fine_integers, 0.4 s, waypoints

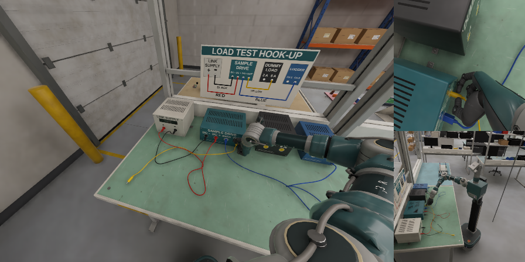R 494 -451 45, 77 19 -61, -45 -54 -72, 3, tips 19 34 106, 25 59 110, 7 46 61, -10 44 55, -22 43 50. Base. Head -25 42. Camera 128 -41 606, 67 -31 -67, -42 -91 0
49422,-45142,4508,-21682,10523,-9089,331,1887,3415,10588,2473,5932,10996,666,4560,6143,-994,4390,5495,-2212,4251,5011,0,0,0,-4339,7319

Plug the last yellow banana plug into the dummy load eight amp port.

48046,-45692,6043,-21681,10521,-9094,914,1787,3015,10588,1972,6437,10890,666,4421,7185,-984,4132,6019,-2117,3952,5623,16,-10,0,-4328,7319
